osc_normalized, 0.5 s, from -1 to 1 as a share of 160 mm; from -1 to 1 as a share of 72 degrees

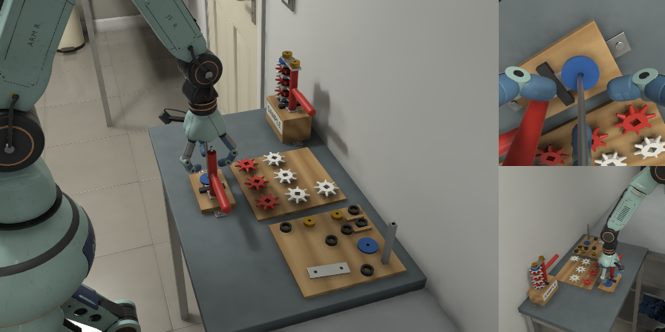R 347 70 66, 2 2 -100, 86 50 3, 46, tips 0 -31 132, 27 15 133, -27 15 132. Base. Camera 172 -846 771, 23 76 -61, 96 -29 0

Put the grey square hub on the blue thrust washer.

[-0.001, -0.001, 0.063, 0.000, 0.000, 0.000, 0.35, 0.000, 0.000, 0.000, 0.000, 0.000, 0.000, 0.000, 0.000, 0.000, 0.000, 0.000, 0.000]
